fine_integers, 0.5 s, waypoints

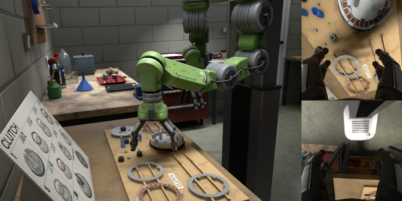R 150 -120 56, 0 0 -100, 0 100 0, 126, tips 18 -74 147, 18 74 147, -18 74 147, -18 -74 147. L 529 282 75, -1 -1 -100, -86 50 1, 118, tips 18 67 147, 18 -66 147, -18 -66 147, -18 66 147. Base. Camera 819 993 430, -36 -90 -26, -92 38 -4
14989,-12039,5629,-8,-31411,0,12610,1842,-7383,14668,1842,7364,14674,-1842,7364,14674,-1842,-7365,14673,52945,28177,7483,15565,-27116,29,11766,1842,6732,14750,1842,-6634,14739,-1842,-6632,14743,-1842,6622,14741,0,0,0

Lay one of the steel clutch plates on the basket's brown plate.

14986,-12005,5626,-8,-31411,-6,12610,1842,-7381,14668,1842,7362,14675,-1842,7362,14675,-1842,-7362,14675,59093,34843,4761,16493,-26725,32,11687,1842,6632,14687,1842,-6655,14664,-1842,-6638,14649,-1842,6666,14664,-15,0,0
